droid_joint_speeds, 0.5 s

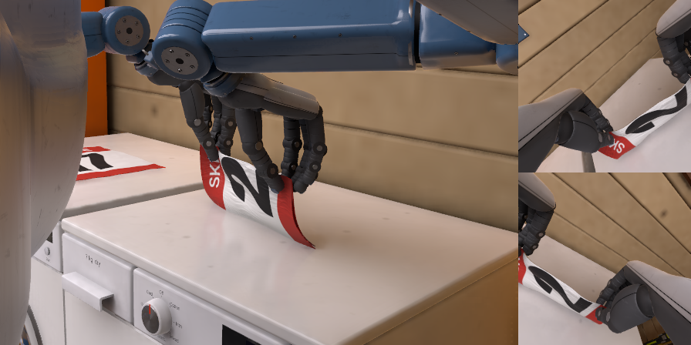R joints 73 45 -90 120 32 -116 122, 681 -283 110, 14 -18 -97, 56 -80 22, 0, tips 22 54 176, 30 75 178, 5 75 178, -18 70 173, -39 73 155. L joints 65 13 -67 74 62 -48 -2, 871 -153 113, 14 -18 -97, -56 80 -23, 0, tips 22 -57 178, 30 -76 180, 5 -73 178, -17 -70 173, -39 -72 155. Torso joints 423. Camera -275 -304 349, 97 6 -23, 7 -100 4

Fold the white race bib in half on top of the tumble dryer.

[0.33, -0.29, -0.60, 0.04, 0.30, 0.05, 0.60, 1.00, 0.000, 0.000, 0.000, 0.000, 0.000, 0.000, 0.000, 0.000, 0.000, 0.000, 0.000, 0.000, 0.000, 0.000, 0.000, -0.18, 0.28, 0.00, 0.35, -0.10, 0.07, 0.08, 1.00, 0.000, 0.000, 0.000, 0.000, 0.000, 0.000, 0.000, 0.000, 0.000, 0.000, 0.000, 0.000, 0.000, 0.000, 0.000, 0.000]
